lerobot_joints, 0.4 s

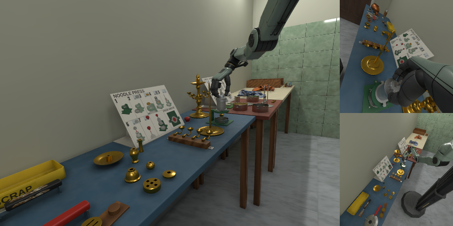R joints 48 44 46 36 -99 -104, 563 -374 188, 1 -1 -100, 52 85 0, 43, tips 20 25 149, 31 87 150, 8 87 150, -13 48 80. Torso joints 765. Base. Camera 10 646 357, 69 -69 -23, -72 -69 -8
{"j1.pos": 48.3, "j2.pos": 44.3, "j3.pos": 45.7, "j4.pos": 35.7, "j5.pos": -99.5, "j6.pos": -103.9, "grip.pos": 37, "thumb_x.pos": 19.7, "thumb_y.pos": 25.0, "thumb_z.pos": 148.8, "index_x.pos": 30.9, "index_y.pos": 86.9, "index_z.pos": 150.4, "middle_x.pos": 8.4, "middle_y.pos": 86.9, "middle_z.pos": 150.2, "ring_x.pos": -13.4, "ring_y.pos": 48.0, "ring_z.pos": 79.7, "t1.pos": 765.2, "forward.pos": 0.0, "left.pos": 0.0, "turn_left.pos": 0.0}

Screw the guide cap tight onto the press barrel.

{"j1.pos": 47.9, "j2.pos": 47.0, "j3.pos": 39.8, "j4.pos": 34.7, "j5.pos": -99.4, "j6.pos": -109.6, "grip.pos": 37, "thumb_x.pos": 19.8, "thumb_y.pos": 24.4, "thumb_z.pos": 148.6, "index_x.pos": 30.6, "index_y.pos": 87.4, "index_z.pos": 150.0, "middle_x.pos": 8.4, "middle_y.pos": 87.3, "middle_z.pos": 149.7, "ring_x.pos": -13.4, "ring_y.pos": 48.1, "ring_z.pos": 79.4, "t1.pos": 765.1, "forward.pos": 0.0, "left.pos": 0.0, "turn_left.pos": 0.0}
